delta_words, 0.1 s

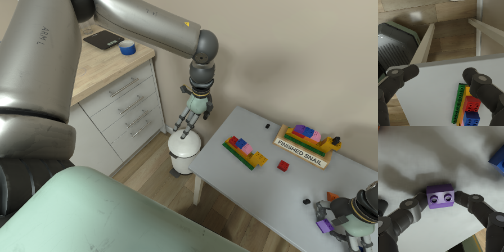R 443 602 61, 4 99 -10, 31 -11 -94, 29, tips 0 -24 145, 23 103 129, 0 22 147, -23 103 129. L 39 507 411, 1 100 0, 76 0 65, 53, tips 0 36 145, 23 -102 129, 0 -34 146, -23 -103 129. Base. Camera 624, 0 80 61, 100 0 0

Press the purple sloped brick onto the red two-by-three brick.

R left 1 up 11 away 1 close 17t500518493i500496503m500472488r500494505 L right 0 open 1t500501500i500501501m500499500r500500500 B500500500
